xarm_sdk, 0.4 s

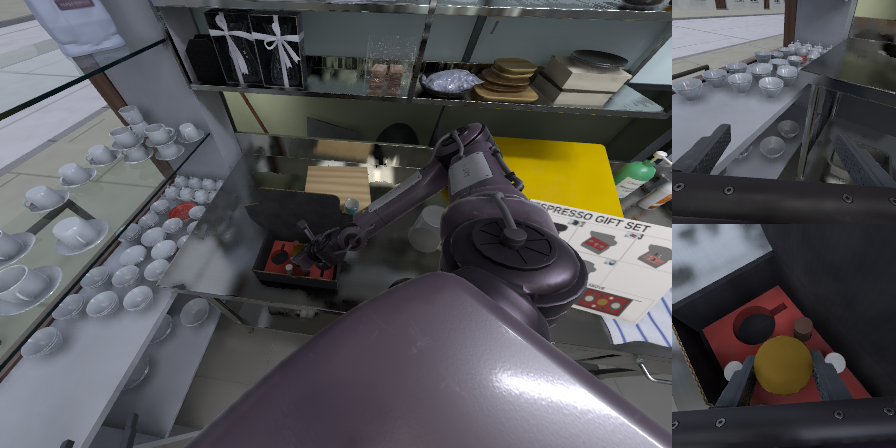R 474 -220 923, 63 11 -77, 17 -99 0, 54. L 407 373 909, 90 -33 -29, -35 -94 -4, 110. Base. Head -42 52. Camera 110 -50 1577, 46 -41 -79, -67 -74 0
right.set_servo_cartesian([473.8, -219.9, 922.8, 180.0, -39.8, 9.8])
right.set_gripper_position(416)
left.set_servo_cartesian([406.9, 372.8, 909.1, -172.4, -73.1, -27.9])
left.set_gripper_position(850)
base.move(0.0, 0.0, 0.0)
head.move(-42.0, 52.0)

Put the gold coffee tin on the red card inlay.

right.set_servo_cartesian([473.8, -220.0, 916.1, 180.1, -39.9, 9.7])
right.set_gripper_position(355)
left.set_servo_cartesian([406.5, 372.8, 909.3, -172.2, -73.1, -28.1])
base.move(0.1, -0.2, 0.0)
head.move(-41.9, 52.0)
